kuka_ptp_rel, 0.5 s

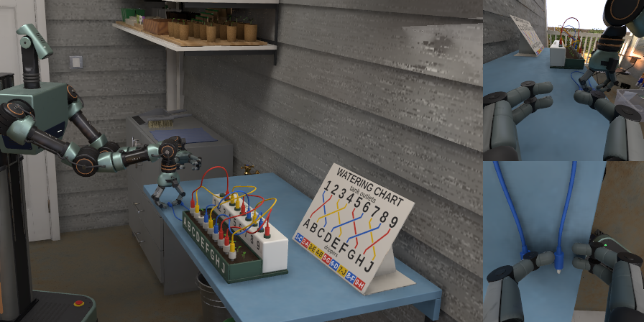R joints 53 -13 52 -8 -106 151, 647 -114 3, -1 0 -100, -80 -61 0, 23, tips 0 -21 130, 12 19 131, -12 19 131. L joints 31 5 74 79 -67 21, 685 74 110, 47 -87 -14, -88 -47 0, 28, tips 0 23 130, 12 -22 130, -12 -22 131. Torso joints 659. Base. Camera 1216 -2250 842, -13 95 -28, 99 14 2

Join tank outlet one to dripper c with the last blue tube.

R: PTP_REL {A1 -0.44, A2 0.00, A3 0.19, A4 -0.07, A5 0.24, A6 -0.05}
R: GRIP(22.5)
R: SET_thumb({thumb_x 0.0, thumb_y 1.0, thumb_z 0.0})
L: PTP_REL {A1 0.02, A2 -0.01, A3 -0.05, A4 -0.01, A5 0.00, A6 -0.02}
